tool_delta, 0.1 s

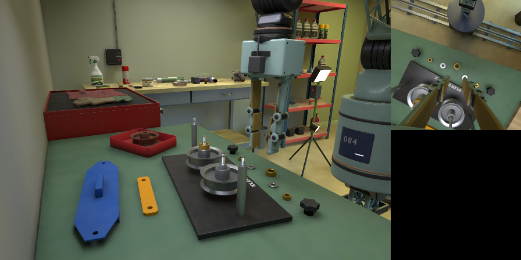R 172 207 621, -2 100 -1, 61 0 -79, 43. Camera 314, 0 28 96, 100 0 0

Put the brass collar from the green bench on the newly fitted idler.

R535500532500502498499
